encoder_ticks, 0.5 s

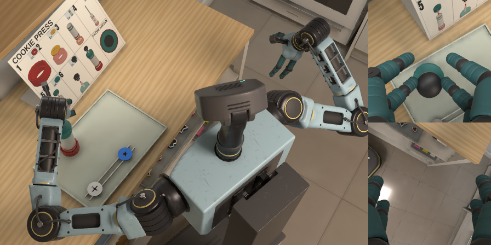R joints -48 41 88 142 -89 107 -132, 255 -445 258, 41 1 -91, 66 -70 29, 112, tips 19 -66 131, 19 66 131, -19 66 131, -19 -66 131. L joints 60 53 -48 107 64 -85 116, 562 230 223, 47 -14 -87, -29 -96 0, 39, tips 19 28 131, 19 -27 131, -19 -23 131, -19 22 131. Torso joints 777. Base. Camera -287 457 1584, 36 -33 -87, -65 -76 1
1501,2519,3054,3667,1031,3260,549,112,19,-66,131,19,66,131,-19,66,131,-19,-66,131,2736,2656,1501,3266,2781,1082,3371,39,19,28,131,19,-27,131,-19,-23,131,-19,22,131,777,0,0,2048

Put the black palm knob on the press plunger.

1502,2518,3055,3668,1032,3261,548,112,19,-66,131,19,66,131,-19,66,131,-19,-66,131,2734,2657,1501,3268,2780,1082,3374,50,19,33,132,19,-33,132,-19,-14,126,-19,15,126,777,0,0,2048
